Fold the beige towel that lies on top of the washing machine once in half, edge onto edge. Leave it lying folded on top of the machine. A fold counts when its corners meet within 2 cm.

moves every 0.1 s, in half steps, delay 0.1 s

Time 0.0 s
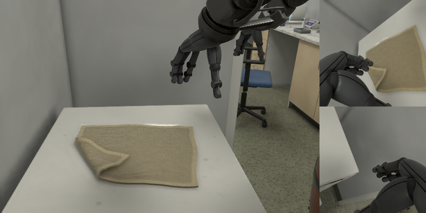C523 R567550464500600500449500586081t513490603i518589604m503590605r489590602e631453412 L520544382500600500551500414080t513510603i518411604m503411605r489410602e581449331

hold
Lm500501500
Li498500500m500516499r500509501
Li497500500m500537488r500536496
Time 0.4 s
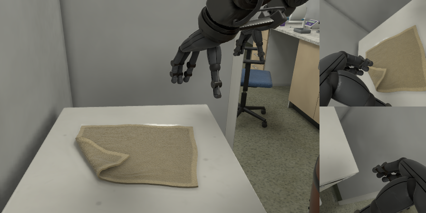C523 R567550464500600500449500586081t513490603i518589604m503590605r489590602e631453412 L520544382500600500551500414080t513510603i518411604m503411605r489410602e581449331

Li496500500m501548468r502554473
Lm502538463r502546457
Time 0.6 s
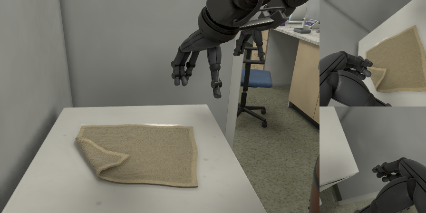C523 R567550464500600500449500586081t513490603i518589604m503590605r489590602e631453412 L520544382500600500551500414069t513510603i515411604m504445594r489444598e581449331

Li498500500m502518471r502524461
hold
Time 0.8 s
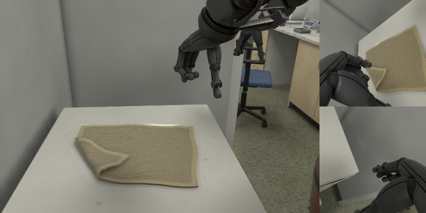C523 R567550464500600500449500586081t513490603i518589604m503590605r489590602e631453412 L520544382500600500551500414061t513510603i514411604m505463570r491467565e581449331

Lm500502494r500501493
Lm500500496r500500496
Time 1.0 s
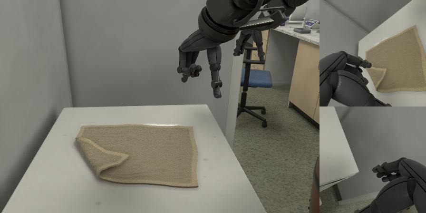C523 R567550464500600500449500586081t513490603i518589604m503590605r489590602e631453412 L520544382500600500551500414061t513510603i513411604m505463566r491467560e581449331

Rm500499500 Lr500499496
Ri498500500m500484499r500491501
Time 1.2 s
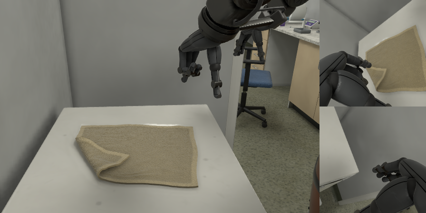C523 R567550464500600500449500586081t513490603i518589604m503590605r489590602e631453412 L520544382500600500551500414060t513511603i513411604m505464564r491467558e581449331

Ri496500500m500463488r500464495
Ri496500500m501452468r502446473
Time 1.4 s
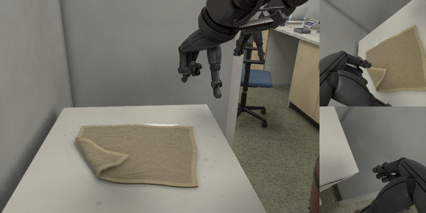C523 R567550464500600500449500586079t513490603i516589604m503574604r489579603e631453412 L520544382500600500551500414061t513511603i513411604m505463563r491466556e581449331

Ri497500500m502462463r502455456
Rm502482471r502477459
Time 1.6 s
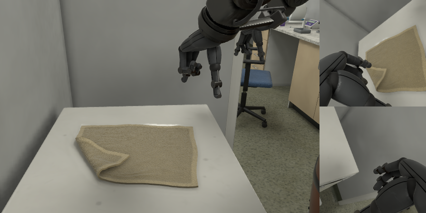C523 R567550464500600500449500586066t513490603i514589604m504546586r490545590e631453412 L520544382500600500551500414061t513511603i513411604m505463563r491466556e581449331

hold
Rm500498494r500500493
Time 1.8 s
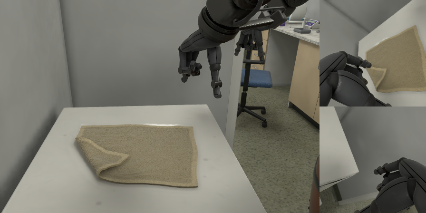C523 R567550464500600500449500586061t513490603i513589604m505537568r491533561e631453412 L520544382500600500551500414061t513511603i513411604m505463563r491466556e581449331

Rt500501500i500499500m500500496r500500497 Lt500499500i500501500
R498500497500496500500t500511501i499489501 L498500501t500488501i500511501
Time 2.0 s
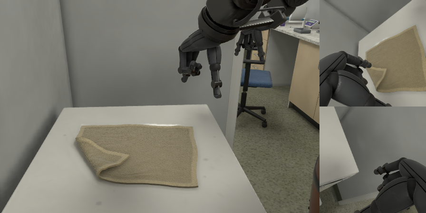C523 R567550464500600500449500586060t513490603i513588604m505536564r491534557e631453412 L520544382500600500551500414060t513510603i513411604m505463563r491466556e581449331

R496498491503488501500t500512501i500487501 L495500503
R489498481506474501500t500515501i500485501 L488498511500498500500t500485501i500515501
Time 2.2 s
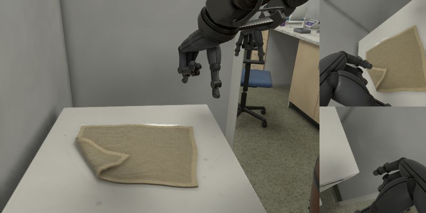C523 R566549463500600501445499584048t513498604i513580605m505537563r491533556e631453412 L519544383500600500551500414048t513502604i513420605m505463563r491466556e581449331

R480496468508460502500t500513500i500487500 L481498515500496500500t500488500i500514500
R472496456508452502500t500513500i500487500 L471500522t500487500i500513500
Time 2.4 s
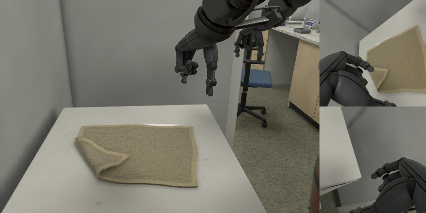C523 R565549461499600503437497577040t513503605i513574605m505537563r491533556e631453411 L518544384500600500552500415040t513497605i513425605m505463563r491466556e580449332

R464496445510448500500t500513500i500488500 L463500528500496500500t500487500i500512500
R460496438510446500500t500511500i500490500 L460500530t500488500i500510500
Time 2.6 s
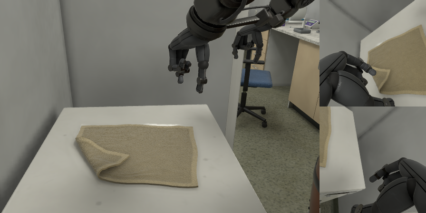C523 R561549455498600506423494564028t513511605i513566605m505537563r491533556e631453408 L514544387500600500553500415028t513489604i513434605m505463563r491466556e577448334

R457496435510444500500t500508500i500495500 L458500531500496500500i500504500
R458496432509444503500t500498500i500499500 L457500532t500498500i500504500
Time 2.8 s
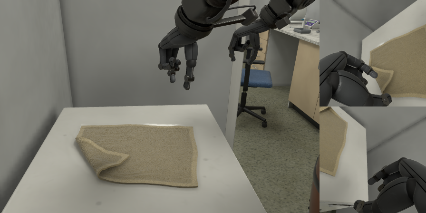C523 R555548446496599510409492541017t513518605i513559605m505537563r491533556e630453405 L508544391500600500555500416017t513481605i513440605m505463563r491466556e571448341

R459496434509446503500t501509498i501488497m500500499r500501499e487508477 L457500532500496500500i499500500
R457496435511446502500t500501500i500499500m500500499r500501500e488508489 L457500532501496502500t501493498i501510498m500500499r500500499
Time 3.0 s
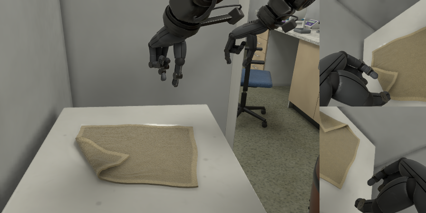C523 R551548441493599512404490525018t513518605i513560605m505537563r491533556e629454403 L505544394501600500555500417016t513481605i513441605m505463563r491466556e569449343

R457498435510446500500t501513497i501489497m500500498r500500499e487510499 L457502532501496502500t500499500i500501500m500500499r501500500
R457498435508446502500t499499500i499502501m500500501r500500501 L458502534500496500500t501489498i501510498m500500499r500500499
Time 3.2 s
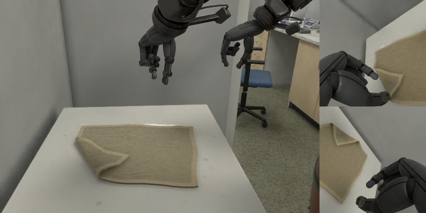C523 R546548434490598515401489504011t513522604i513554604m505537562r491534555e628455402 L500544398500600500557500418012t513479604i513444605m505463562r491466555e566449349

R457500435509446503500t499498501i499503501m500500501 L458502534500496500500t499501501i499498501m500500501r500500501
R459500434511444502500 L457504532i499497501m500500501
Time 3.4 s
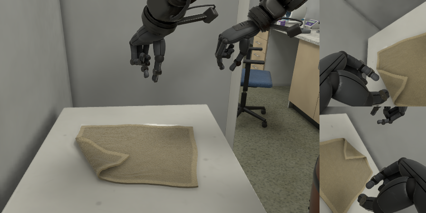C523 R542548426486598516402488483007t513525603i513552604m505537562r491534555e626456402 L495545402501600500558500418008t513475604i514447604m505463562r492466555e562450354

R459500434510444500500 L457508532500496500500
R457504435508446502500 L457508532
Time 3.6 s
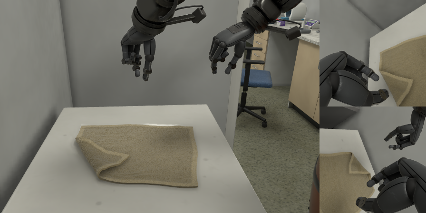C523 R537548419482597517408489462013t512521605i513557605m505537562r491534556e624458402 L490545405501600500559500419011t513477604i513444605m505463563r491466556e559452359

R457506435509446503500i500501500 L458510531499496503500
R459508436511446502500 L460514530499496503500t500501500
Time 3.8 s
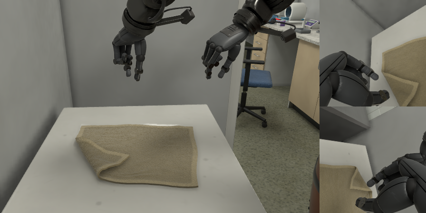C523 R532548412478596516418490443014t512521605i512557605m505537562r491534556e621460402 L485546409501600500560500420013t512478605i513442606m505463563r491466556e556454365

R461510440510446500500 L463516528500496500500
R466514448508446502500 L468520524500496500500
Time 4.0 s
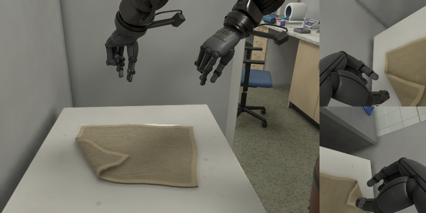C523 R526550403474595515436494423014t512520605i513557605m505537563r491534556e614466400 L480549413500600500561500421013t512479605i513442606m505463563r491466556e551457371

R473518458508448502500 L475522520500496500500
R479520466508454502500 L483520514
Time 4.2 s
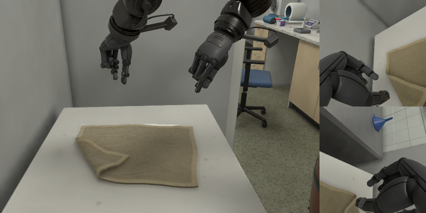C523 R523552398470595512453497412014t512520605i513558605m505537563r491534556e610471400 L477551415501600500563499422013t512479605i513442606m505463563r491466556e549460374

R487520477507462503500 L490518507501498502500
R494516487504472502500 L497514502
